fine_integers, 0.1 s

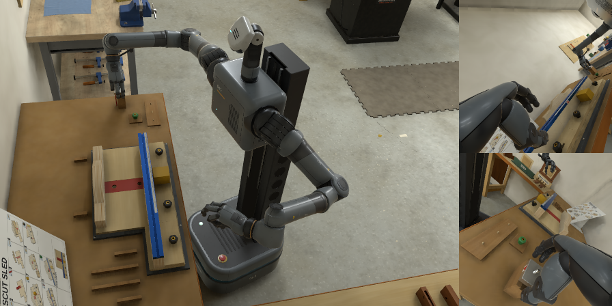R 371 -552 94, 0 -4 -100, 29 96 -4, 64, tips 17 7 124, 27 87 125, 6 87 125, -13 40 67. L 368 343 206, 38 -55 -74, -43 61 -67, 49, tips 17 -14 123, 27 -79 124, 6 -79 124, -13 -40 67. Base. Camera 848 1089 1454, -39 -57 -72, -87 49 8
37144,-55188,9425,4520,31039,-602,6390,1663,661,12381,2719,8665,12472,560,8735,12461,-1312,4036,6658,36812,34289,20581,-8342,26245,-10098,4859,1695,-1421,12342,2652,-7948,12448,560,-7911,12416,-1312,-4041,6685,0,0,0

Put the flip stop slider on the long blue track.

37143,-55189,9439,4520,31040,-604,4347,1665,1731,12381,2615,7469,12473,560,7542,12462,-1336,4075,6616,36816,34289,20582,-8338,26241,-10095,4869,1702,-1413,12343,2618,-7887,12451,560,-7896,12412,-1314,-4041,6695,-3,1,-4
